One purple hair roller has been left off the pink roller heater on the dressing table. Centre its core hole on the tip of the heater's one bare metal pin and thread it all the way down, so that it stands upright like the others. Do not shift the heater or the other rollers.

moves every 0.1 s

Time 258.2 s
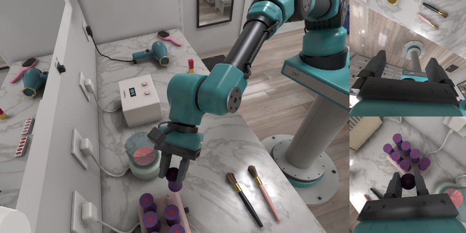C547 R488605304472570434408500539030 L580564294500600500448500585094

R477502485499508500500
R487502491499505500500
R495502497
hold
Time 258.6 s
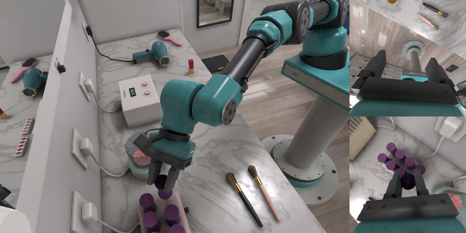C547 R483605301468569436411500545030 L580564294500600500448500585094

hold
hold
hold
R502507500
R502513500
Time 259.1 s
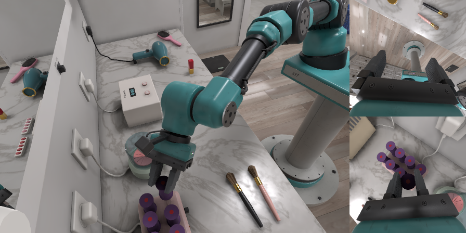C547 R483607301468569436411500545030 L580564294500600500448500585094

R501513501
R501512501
R501511500
R500512500
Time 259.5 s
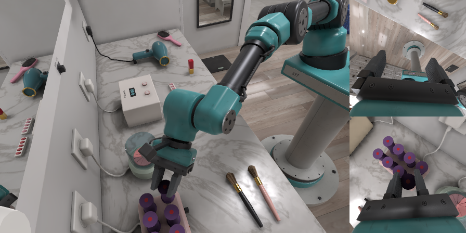C547 R484613301468569436411500545030 L580564294500600500448500585094

R500513500
R500516500
R500516500
R499515501
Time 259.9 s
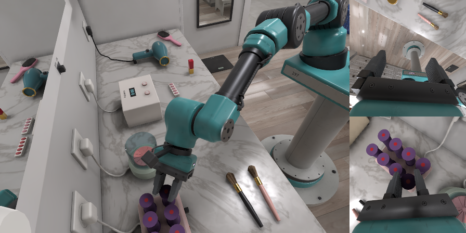C547 R483619301468569436411500545030 L580564294500600500448500585094

R500512501
R500509500
hold
R500502500
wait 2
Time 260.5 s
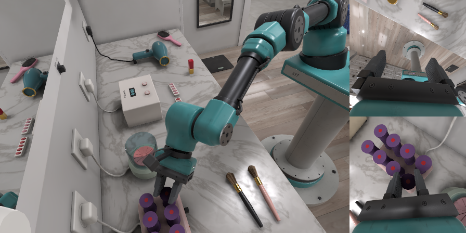C547 R483622301468569435411500545030 L580564294500600500448500585094

R500501500500500500510
R500501500500500500506
hold
hold
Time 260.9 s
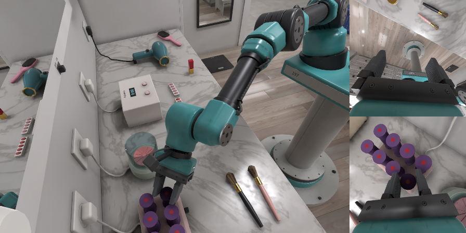C547 R483622301468569435411500545036 L580564294500600500448500585094

R501493501
R502481502
R504473509500500500511
R509472519
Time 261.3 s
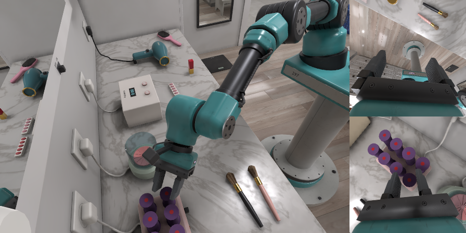C547 R484616303468569435411500545042 L580564294500600500448500585094

R513472528500500500521
R517472534
R516476533501500499514
R512482525
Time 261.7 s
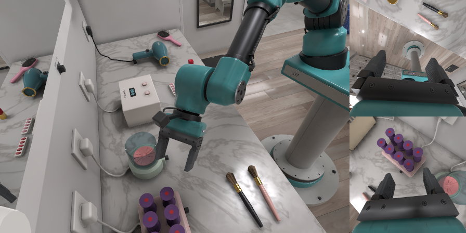C547 R491604316468569436411500545070 L580564294500600500448500585094

R508490515
R503495506
hold
R500500500
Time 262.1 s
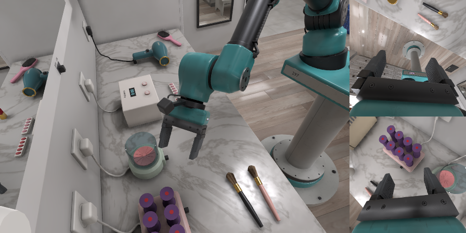C547 R493601320468570436411500545070 L580564294500600500448500585094

hold
hold
hold
hold
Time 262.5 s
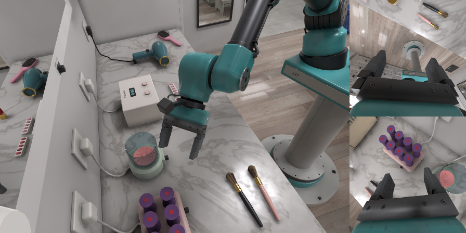C547 R493601320468570436411500545070 L580564294500600500448500585094

hold
hold
hold
hold
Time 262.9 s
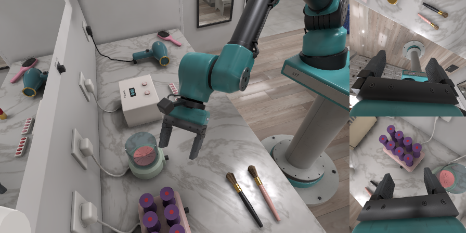C547 R493601320468570436411500545070 L580564294500600500448500585094

done
